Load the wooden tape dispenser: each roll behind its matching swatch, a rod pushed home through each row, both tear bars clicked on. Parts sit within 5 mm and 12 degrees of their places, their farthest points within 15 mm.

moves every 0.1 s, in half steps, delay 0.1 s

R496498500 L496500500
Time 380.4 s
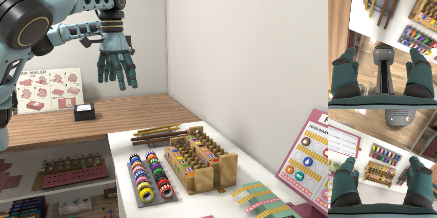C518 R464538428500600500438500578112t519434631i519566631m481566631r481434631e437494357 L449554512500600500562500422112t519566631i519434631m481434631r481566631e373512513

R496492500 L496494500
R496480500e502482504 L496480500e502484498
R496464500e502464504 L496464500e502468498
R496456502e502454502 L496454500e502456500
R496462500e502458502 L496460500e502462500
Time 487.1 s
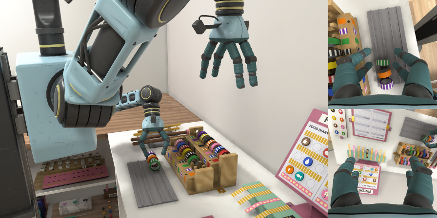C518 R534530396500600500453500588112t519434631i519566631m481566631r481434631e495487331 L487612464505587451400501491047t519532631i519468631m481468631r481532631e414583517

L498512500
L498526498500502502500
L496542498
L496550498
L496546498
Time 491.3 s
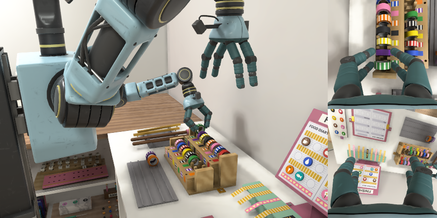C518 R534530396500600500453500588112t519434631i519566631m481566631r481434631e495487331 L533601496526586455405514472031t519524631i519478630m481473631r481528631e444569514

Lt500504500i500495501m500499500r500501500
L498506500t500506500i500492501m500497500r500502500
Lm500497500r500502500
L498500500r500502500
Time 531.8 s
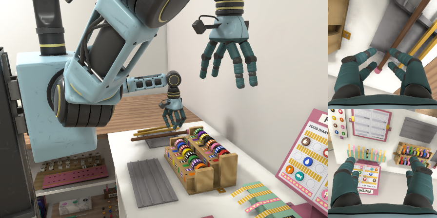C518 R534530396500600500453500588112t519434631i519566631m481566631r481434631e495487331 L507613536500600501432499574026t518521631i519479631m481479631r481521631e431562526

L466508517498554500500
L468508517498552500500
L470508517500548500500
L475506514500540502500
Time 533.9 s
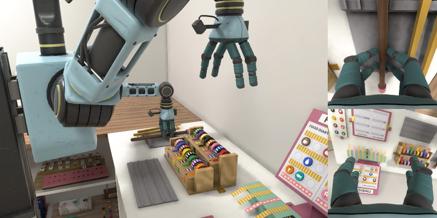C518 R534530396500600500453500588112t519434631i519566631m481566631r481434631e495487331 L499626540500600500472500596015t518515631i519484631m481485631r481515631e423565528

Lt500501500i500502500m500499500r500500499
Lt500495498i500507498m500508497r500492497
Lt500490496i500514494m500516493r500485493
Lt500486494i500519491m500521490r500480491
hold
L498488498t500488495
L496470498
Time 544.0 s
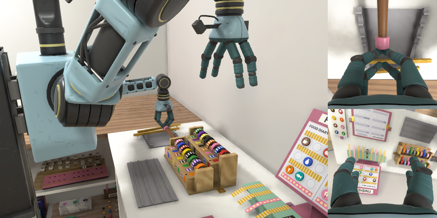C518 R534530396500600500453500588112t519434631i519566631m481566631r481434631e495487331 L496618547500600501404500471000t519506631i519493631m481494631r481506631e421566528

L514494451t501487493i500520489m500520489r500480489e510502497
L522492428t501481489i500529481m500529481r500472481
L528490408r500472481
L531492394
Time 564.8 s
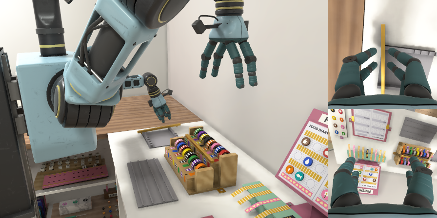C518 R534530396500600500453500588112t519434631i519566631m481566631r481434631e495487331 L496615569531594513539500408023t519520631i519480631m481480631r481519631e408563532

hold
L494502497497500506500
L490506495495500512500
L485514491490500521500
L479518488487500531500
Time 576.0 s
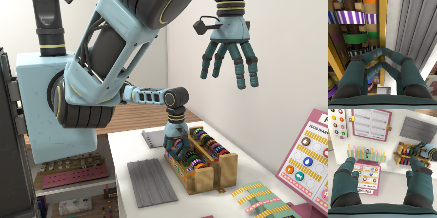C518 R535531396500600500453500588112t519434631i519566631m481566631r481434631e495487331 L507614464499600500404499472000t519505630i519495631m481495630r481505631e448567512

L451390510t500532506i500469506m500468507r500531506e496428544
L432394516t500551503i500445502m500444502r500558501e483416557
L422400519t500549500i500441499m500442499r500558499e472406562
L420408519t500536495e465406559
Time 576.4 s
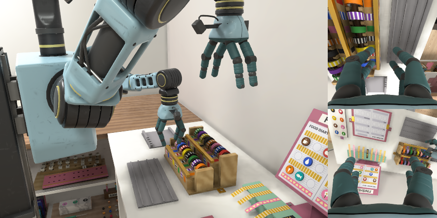C518 R534530396500600500453500588112t519434631i519566631m481566631r481434631e495487331 L500597465501600500404501472061t519541636i519464637m481463637r481538637e447558518

L424416517e466418547
L436432515
L453450510
L471470506
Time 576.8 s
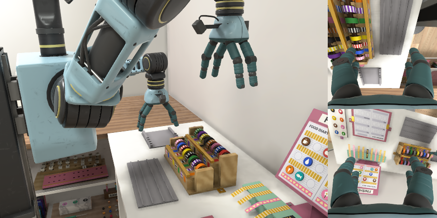C518 R534530396500600500453500588112t519434631i519566631m481566631r481434631e495487331 L490584468501600500404501472112t519566631i519435631m481435631r481565632e442545526

hold
L492494501
hold
hold
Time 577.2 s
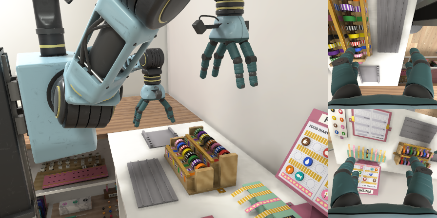C518 R534530396500600500453500588112t519434631i519566631m481566631r481434631e495487331 L487582469500600500404500472112t519566631i519434631m481434631r481565632e441543527

hold
hold
hold
hold
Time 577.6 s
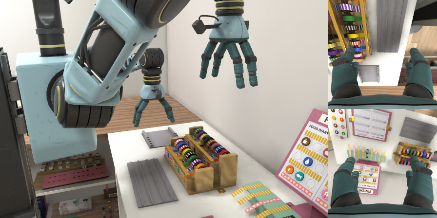C518 R534530396500600500453500588112t519434631i519566631m481566631r481434631e495487331 L487582469500600500404500472112t519566631i519434631m481434631r481565632e440543527

hold
hold
hold
hold
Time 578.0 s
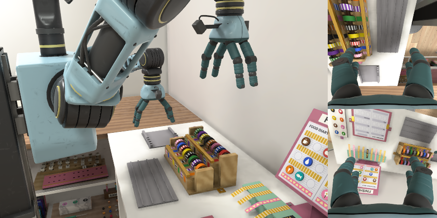C518 R534530396500600500453500588112t519434631i519566631m481566631r481434631e495487331 L487582469499600500404499472112t519566631i519434631m481434631r481565632e440543527

done
